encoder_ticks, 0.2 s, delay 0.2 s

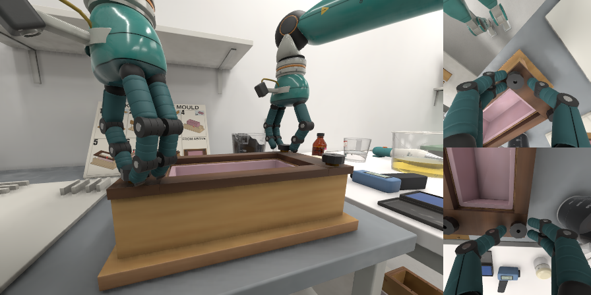R joints 115 48 -81 80 -77 89 -151, 557 -97 130, 1 1 -100, 88 47 1, 35, tips 0 -26 145, 12 25 147, -12 25 147. L joints 117 68 -79 131 -72 84 151, 348 128 130, -1 0 -100, 44 90 -1, 34, tips 0 26 145, 12 -25 147, -12 -25 147. Torso joints 437. Base. Head 7 9. Camera 196 11 173, 98 11 -15, 12 -99 0
3355,2596,1127,2958,1167,3062,325,35,0,-26,145,12,25,147,-12,25,147,3381,2821,1152,3534,1227,2999,3771,34,0,26,145,12,-25,147,-12,-25,147,437,0,0,2048,2124,2146

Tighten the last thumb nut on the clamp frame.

3353,2597,1129,2960,1165,3062,295,35,0,-26,145,12,25,147,-12,25,147,3381,2823,1151,3534,1226,2997,3796,33,0,25,145,12,-25,146,-12,-25,146,437,0,0,2048,2122,2146
